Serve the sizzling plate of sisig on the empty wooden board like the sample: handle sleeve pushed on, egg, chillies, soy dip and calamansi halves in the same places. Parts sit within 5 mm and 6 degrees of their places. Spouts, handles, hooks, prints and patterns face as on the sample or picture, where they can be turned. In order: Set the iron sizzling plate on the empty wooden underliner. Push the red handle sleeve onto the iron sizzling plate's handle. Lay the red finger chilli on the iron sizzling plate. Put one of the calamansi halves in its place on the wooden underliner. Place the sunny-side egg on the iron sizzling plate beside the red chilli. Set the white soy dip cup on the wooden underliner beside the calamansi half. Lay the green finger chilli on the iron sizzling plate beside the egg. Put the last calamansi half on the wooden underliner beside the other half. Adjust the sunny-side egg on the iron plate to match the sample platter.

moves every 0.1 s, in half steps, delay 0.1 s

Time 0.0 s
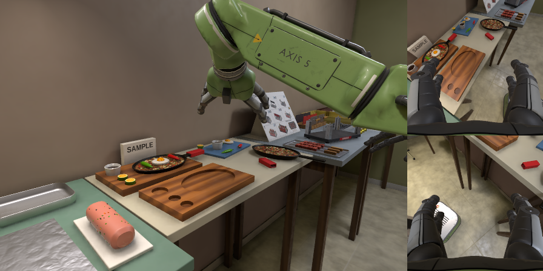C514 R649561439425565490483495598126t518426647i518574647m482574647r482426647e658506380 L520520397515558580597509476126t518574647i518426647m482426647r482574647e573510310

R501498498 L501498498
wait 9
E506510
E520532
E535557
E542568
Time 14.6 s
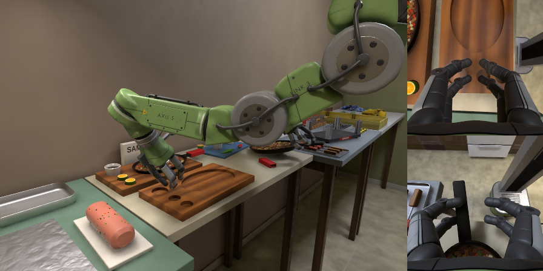C514 R617576511555570454436499423034t519473631i518523630m482524630r482467633e608505471 L480576419534587537574500433013t518515647i518486647m482486646r482514646e530521364

Rt500517493i500481490m500481490r500524491 L500498496
Rt500514494i500482490m500482490r500524489
Rt500504498i500493497m500491496r500512491
Rt500503502i500501504m500499503r500501497
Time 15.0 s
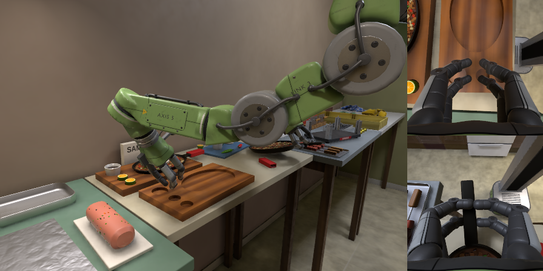C514 R617576511554570454436500423000t519491624i518505621m482508623r482485628e608505471 L480575418534587537574500433013t518515647i518486647m482486646r482514646e530521364

Rt500502504i500503506m500502505r500498500
R498494499i500503505r500498500
R498492499t500501503i500502503m500501503r500499500
Rt500487503i500511503m500510503
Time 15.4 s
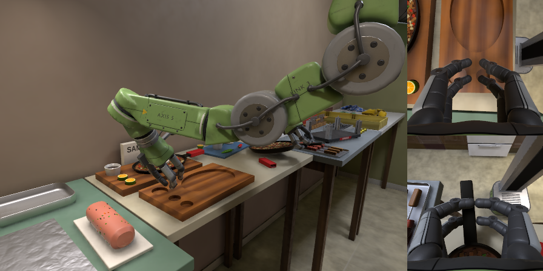C514 R617576511555570454436500423000t519493627i518508627m482509627r482482630e608505471 L480576418534587537574500433013t518515647i518486647m482486646r482514646e530521364

Ri500512502m500510502r500499499
Rt500488502i500510502m500509501
Rt500493502m500505501r500501498
Ri500503501m500503501
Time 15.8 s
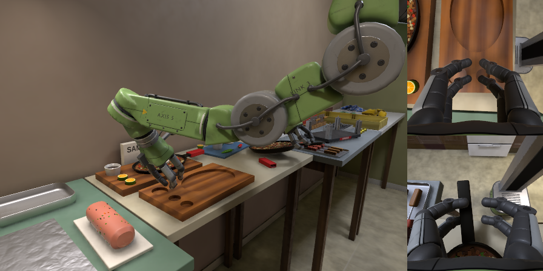C514 R617576511555570454436500423020t519483628i518518629m482518629r482477632e608505471 L480575418534587537574500433013t518515647i518486647m482486646r482514646e530521364

Rr500502498
Ri500502500m500502500r500502498
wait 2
Rt500513501i500488499m500489499r500506497
Rt500519497i500479494m500480494r500515492
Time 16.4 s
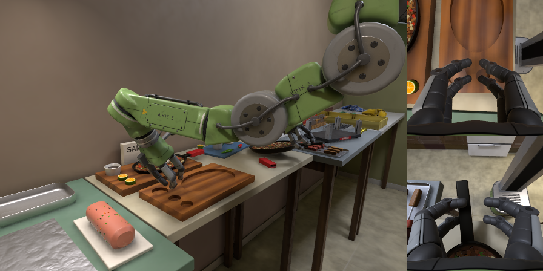C514 R617576511555570454436500423025t519480629i518521630m482522630r482475632e608505471 L480575418534587537574500433013t518515647i518486647m482486646r482514646e530521364

Rt500522492i500473487m500473487r500523486
Rt500518490i500475483m500475483r500526481
Rt500513492i500480486m500481487r500520485
Rt500512493r500518487
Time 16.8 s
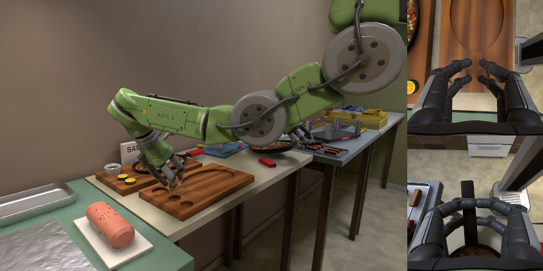C514 R617576511555570454436500423000t519496626i518507627m482506626r482487628e608505471 L480575418534587537574500433013t518515647i518486647m482486646r482514646e530521364

Rt500513492i500478486m500481487r500518487
Rt500513492i500477485m500480486r500519487
Rt500514492
Rt500514491i500476484m500480485r500520486
Rt500515491
Ri500476483
